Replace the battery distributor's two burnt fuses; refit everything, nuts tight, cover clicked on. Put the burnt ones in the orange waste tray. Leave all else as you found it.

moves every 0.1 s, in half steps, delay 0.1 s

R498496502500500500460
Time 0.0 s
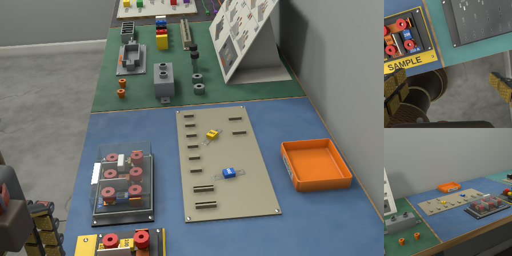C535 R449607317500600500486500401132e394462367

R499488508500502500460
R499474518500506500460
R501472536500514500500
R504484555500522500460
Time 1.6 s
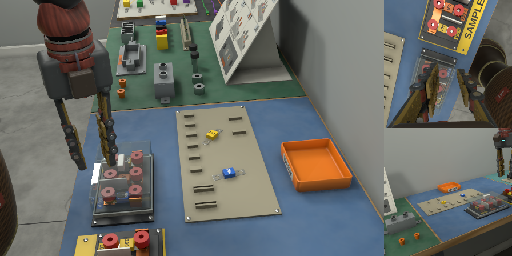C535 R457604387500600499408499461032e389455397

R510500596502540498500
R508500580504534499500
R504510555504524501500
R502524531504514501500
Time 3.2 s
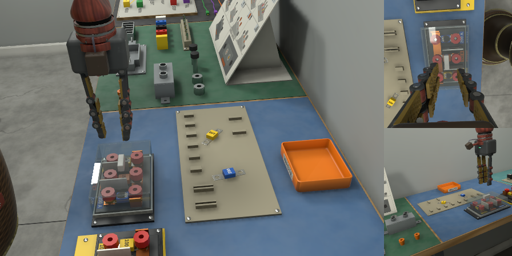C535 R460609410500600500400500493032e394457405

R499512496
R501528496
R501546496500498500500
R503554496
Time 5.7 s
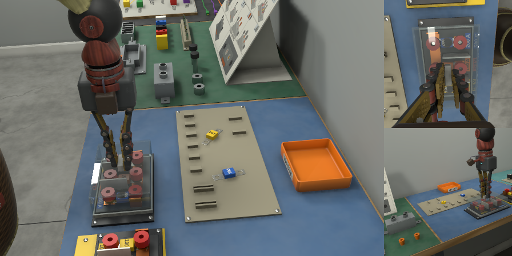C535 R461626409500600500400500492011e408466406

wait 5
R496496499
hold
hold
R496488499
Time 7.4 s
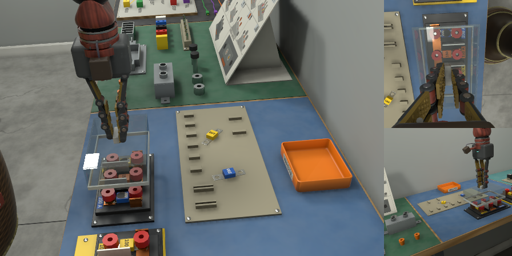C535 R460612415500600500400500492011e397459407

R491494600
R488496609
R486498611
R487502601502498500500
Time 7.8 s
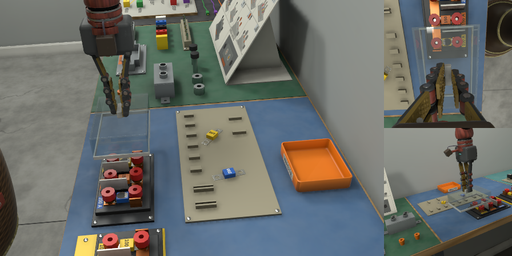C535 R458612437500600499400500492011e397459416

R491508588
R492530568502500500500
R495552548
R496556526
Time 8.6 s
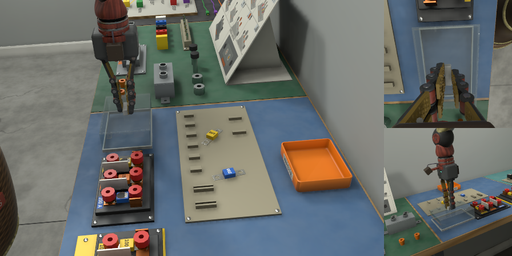C535 R456626458500600500400500492011e406468430

hold
hold
hold
R500496498
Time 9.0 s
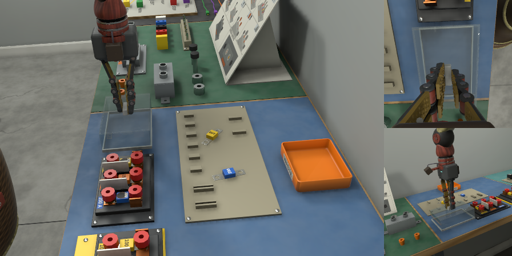C535 R456626458500600500400500492011e406468430

hold
hold
R498496500
hold
hold
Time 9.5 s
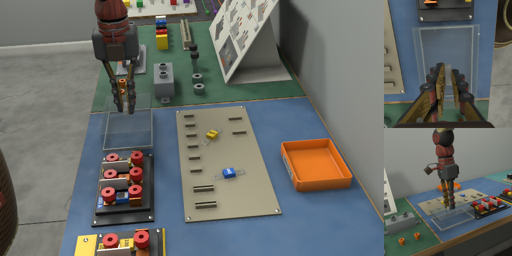C535 R457626458500600500400500492011e406468430

R498500498
R498506498
R496508497
R496508499500500498521
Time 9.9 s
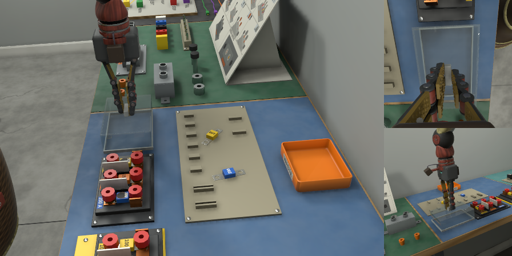C535 R457627458500600500400500492011e407469430

hold
hold
hold
hold
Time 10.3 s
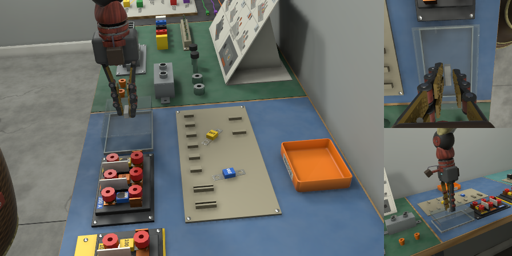C535 R456628458501600500400501492020e407470431

hold
hold
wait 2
R498476498
R497456493500496500482
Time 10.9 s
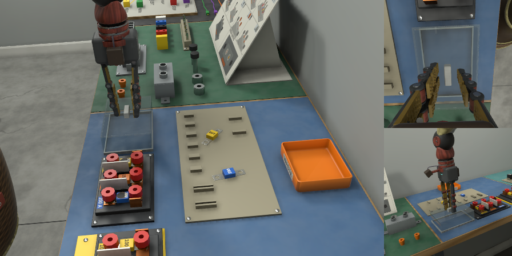C535 R456628458501600500400501491032e407470431

R497450481500482500500
R497458465500468500500
R499476451500452502500
R499492439500438502500
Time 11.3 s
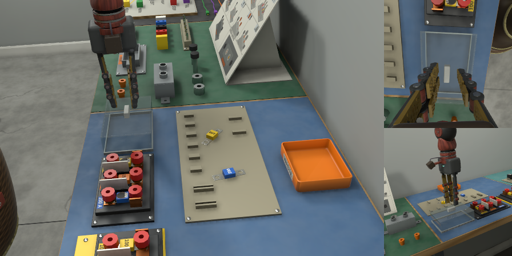C535 R456619454501600500402501479032e401464426

R496502429500426500500
R497502423500418500500
R496502421500414500500
R496502421498414500500
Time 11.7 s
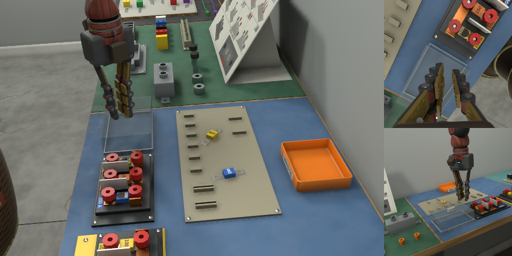C535 R456619439500600501427500432014e401463419

R496502421498418500500
R497504427498422500500
R497508439498434500500
R497514451498448500500
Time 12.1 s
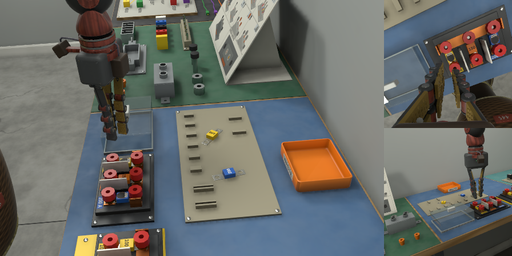C535 R456620423500600501480501402014e401462411

R496526469498466500500
R498534484500482500500
R497524493
R499506496498498498500
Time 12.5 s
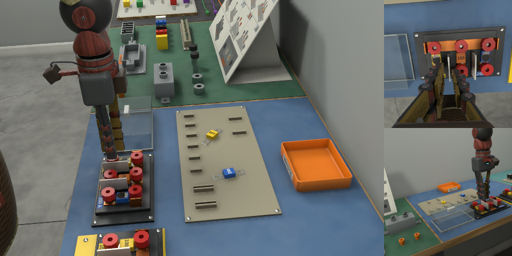C535 R456626415500600501507501400014e405465409

hold
hold
R498496500
hold
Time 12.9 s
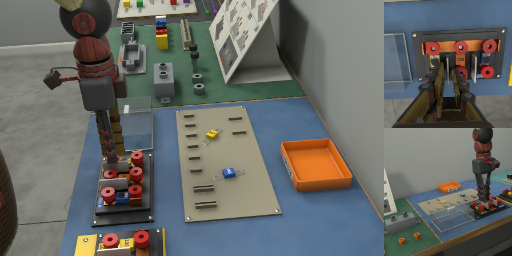C535 R455627415500600500508500400014e406466409

R498502498
R498508498
R498512498
R500514500
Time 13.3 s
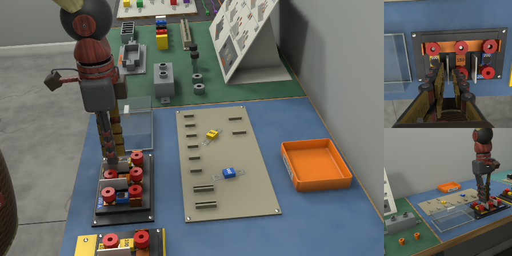C535 R456628415500600500508500400014e407466409

R498512500
hold
hold
R496496497502500500486
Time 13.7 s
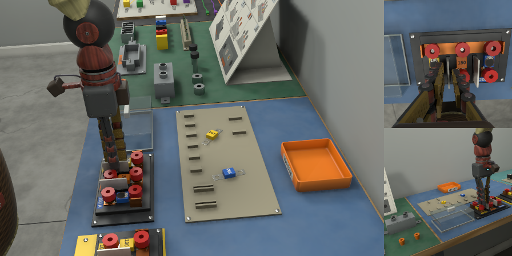C535 R456631415500600500508500400014e409468409

hold
hold
hold
hold
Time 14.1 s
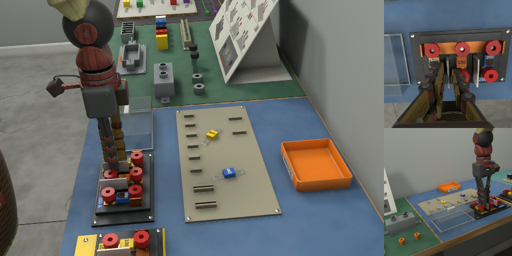C535 R456631415500600501508501400014e409468409

hold
hold
hold
hold
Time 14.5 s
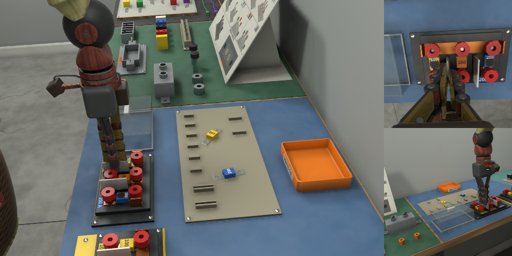C535 R456631415500600500508500400002e409468409

hold
hold
hold
R498478498
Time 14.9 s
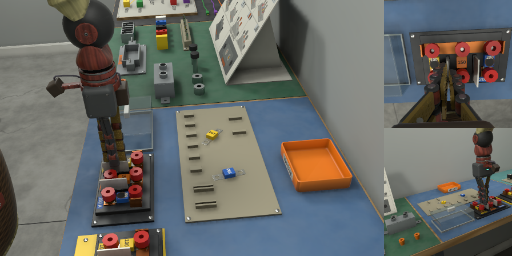C535 R456631415500600500508500400001e409468409

R503456496
R517440494
R536436489
R561456485
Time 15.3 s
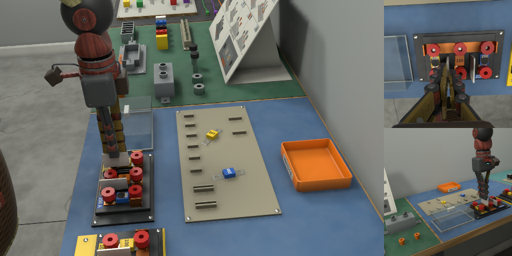C535 R457624415500600501508501400001e404464408

R580480479
R599496476
R607502473
R603504473498500498500
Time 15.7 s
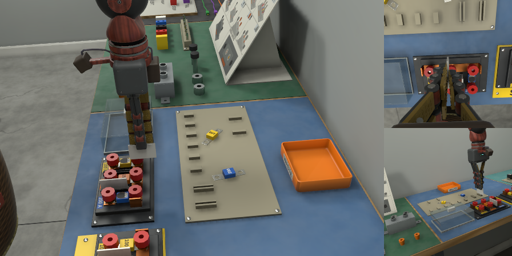C535 R475618411499600501508501400001e411466406

R591506475
R576522481
R557542484
R534550491
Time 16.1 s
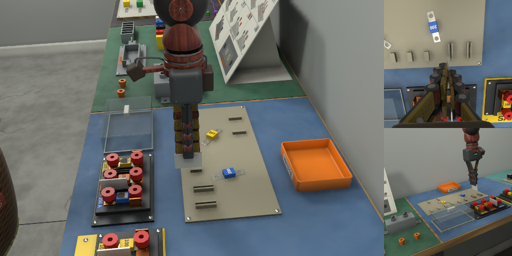C535 R495621406499600500508500400001e424474404

R513542496
R498522500
R496504499
hold
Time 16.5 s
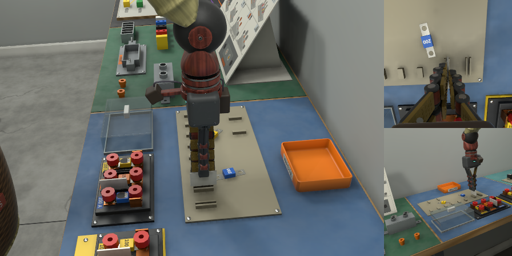C535 R500631405500600500508500400001e431481403

hold
hold
R498500500
R498502500502500500500
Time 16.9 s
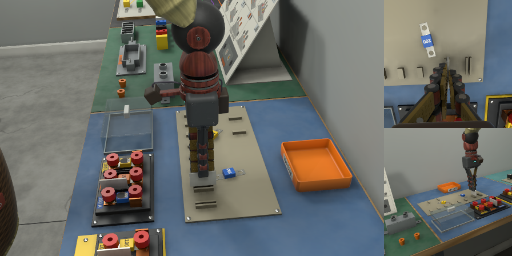C535 R500631405500600500508500400001e431481403

R498502500
R498502500
R498504500
R498508500
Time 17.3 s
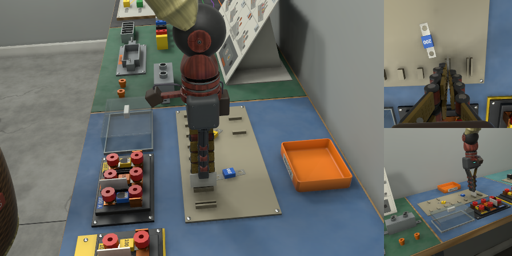C535 R500632405500600501508501400001e432482403

R498508498
R496506497
R496502497
hold
